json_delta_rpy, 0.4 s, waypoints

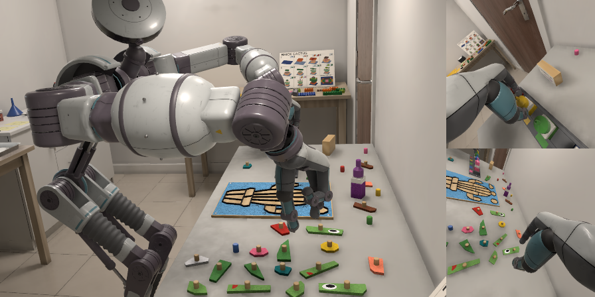R 743 -675 193, 0 0 -100, 62 78 0, 25, tips 21 26 154, 23 89 155, 9 54 93. L 672 274 99, 0 0 -100, -38 -92 0, 21, tips 21 -29 153, 23 -87 155, 9 -54 93. Base. Camera 766 -1417 557, -21 93 -29, 98 20 -8

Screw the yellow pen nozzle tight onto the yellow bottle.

{"right": {"position": {"x": 0.0, "y": 0.0, "z": 1.0}, "grip": 0.22, "thumb": {"thumb_x": -1.1, "thumb_y": -0.1, "thumb_z": -1.0}, "index": {"index_x": 0.6, "index_y": -0.1, "index_z": 0.0}, "middle": {"middle_x": -0.2, "middle_y": 0.3, "middle_z": -0.7}}, "left": {"position": {"x": -0.4, "y": 0.6, "z": 0.1}, "rotation": {"roll": 0.2, "pitch": 0.2, "yaw": -0.2}, "grip": 0.11, "thumb": {"thumb_x": 0.0, "thumb_y": -6.6, "thumb_z": 0.0}, "index": {"index_x": 0.0, "index_y": 5.3, "index_z": 0.0}, "middle": {"middle_x": 0.0, "middle_y": 0.1, "middle_z": -0.5}}, "base": {"forward": 0.3, "left": 0.3, "turn_left": 0.0}}
